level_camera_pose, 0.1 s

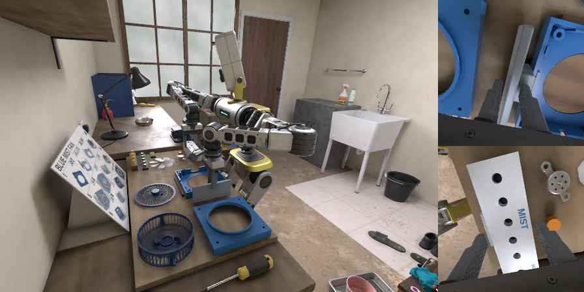R -141 429 1117, 0 100 0, -91 0 -41, 68. L -13 427 696, 1 100 1, -40 0 92, 24. Base. Camera 514, 1 36 93, 100 -3 0
R465607529500600500409500459068 L497607424501600501460500592024 B500500500

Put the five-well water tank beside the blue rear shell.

R465610529500600500409500459068 L497607424501600500460500592024
